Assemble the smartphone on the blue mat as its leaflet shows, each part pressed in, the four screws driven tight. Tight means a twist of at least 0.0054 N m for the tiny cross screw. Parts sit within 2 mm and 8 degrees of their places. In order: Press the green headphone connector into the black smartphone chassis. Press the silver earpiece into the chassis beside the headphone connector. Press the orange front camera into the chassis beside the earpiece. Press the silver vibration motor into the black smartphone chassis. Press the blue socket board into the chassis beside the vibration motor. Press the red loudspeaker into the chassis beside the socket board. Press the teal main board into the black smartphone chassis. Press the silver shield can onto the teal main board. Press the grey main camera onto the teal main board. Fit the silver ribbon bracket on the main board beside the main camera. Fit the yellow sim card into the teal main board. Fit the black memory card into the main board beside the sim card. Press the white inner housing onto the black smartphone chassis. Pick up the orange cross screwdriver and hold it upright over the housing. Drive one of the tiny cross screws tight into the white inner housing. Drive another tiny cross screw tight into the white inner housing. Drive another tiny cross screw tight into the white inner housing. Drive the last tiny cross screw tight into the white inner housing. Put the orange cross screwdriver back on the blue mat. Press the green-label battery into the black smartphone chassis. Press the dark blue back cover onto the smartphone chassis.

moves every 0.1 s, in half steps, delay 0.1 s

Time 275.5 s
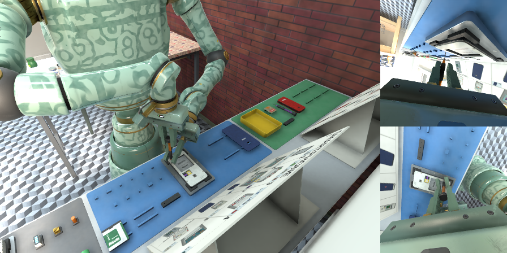C540 R480612365501600501407501538017e414550333 L477627361465546418592500460016e524593471

L509500519
L498500514
L489500507
L487500496
L489500488
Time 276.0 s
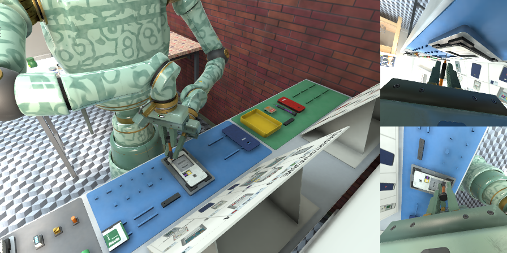C540 R480612365501600501407501538017e414550333 L477627364465546418592500460016e525592476

L489500482
L489500476
L487500475
L487498475
L489500480
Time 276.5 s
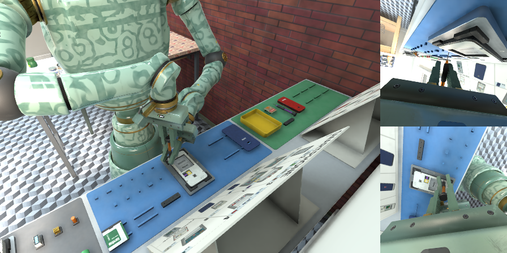C540 R479612365501600501407500538017e414550333 L475627359465546418592500460016e522594471

L493500483
L499498489
L504498495
R500500500 L506500500
hold
